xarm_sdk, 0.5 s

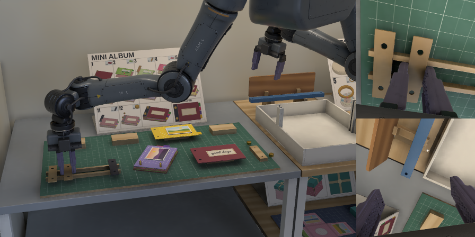R 278 -262 192, 18 0 -98, -98 0 -18, 94. L 420 538 33, 0 -1 -100, -54 -84 1, 23. Base. Camera -705 1205 702, 65 -66 -37, -71 -70 -1
right.set_servo_cartesian([277.9, -262.3, 192.5, -169.8, 0.2, -90.1])
right.set_gripper_position(850)
left.set_servo_cartesian([420.0, 537.9, 32.7, 179.6, 0.0, -32.7])
left.set_gripper_position(210)
base.move(0.0, 0.0, 0.0)

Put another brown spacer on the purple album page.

left.set_servo_cartesian([419.3, 537.4, 50.5, 179.7, 0.0, -33.3])
left.set_gripper_position(155)
base.move(-0.1, 0.0, 0.0)
